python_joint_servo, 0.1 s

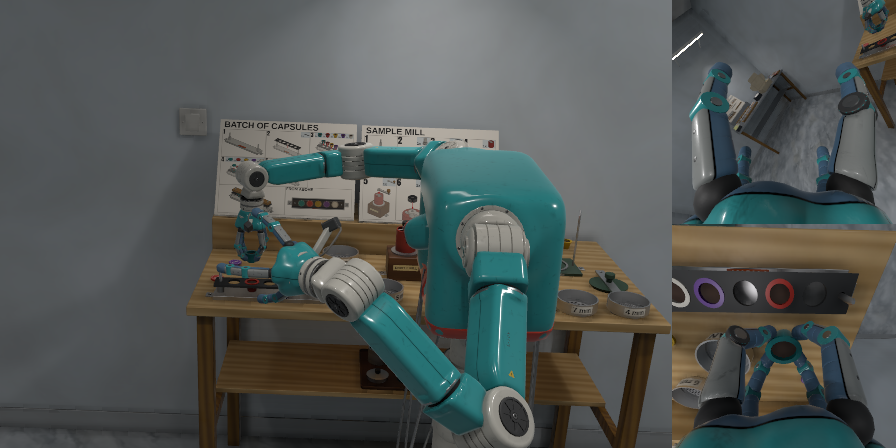R joints 64 56 -60 75 82 -86 72, 544 -352 102, 0 1 -100, 75 -66 -1, 27, tips 0 -20 123, 21 0 123, 0 20 123, -21 0 123. L joints 1 54 35 123 -72 56 -115, 416 376 385, 72 -69 -7, -69 -72 2, 126, tips 0 73 123, 73 0 123, 0 -73 123, -73 0 123. Torso joints 460. Base. Camera 251 1540 844, 4 -95 -32, -100 -5 4
right.servo_j([1.114, 0.971, -1.055, 1.309, 1.433, -1.503, 1.256])
right.gripper.move(0.027)
right.move_thumb(0.000, -0.020, 0.123)
right.move_index(0.021, 0.000, 0.123)
right.move_middle(0.000, 0.020, 0.123)
right.move_ring(-0.021, 0.000, 0.123)
left.servo_j([0.014, 0.937, 0.604, 2.141, -1.260, 0.981, -2.010])
left.gripper.move(0.126)
left.move_thumb(0.000, 0.073, 0.123)
left.move_index(0.073, 0.000, 0.123)
left.move_middle(0.000, -0.073, 0.123)
left.move_ring(-0.073, 0.000, 0.123)
torso.move(0.460)
base.move(0.000, 0.000, 0.000)

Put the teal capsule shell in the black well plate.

right.servo_j([1.153, 0.843, -1.074, 1.179, 1.398, -1.491, 1.254])
right.gripper.move(0.025)
right.move_thumb(0.000, -0.019, 0.123)
right.move_index(0.020, 0.000, 0.123)
right.move_middle(0.000, 0.020, 0.124)
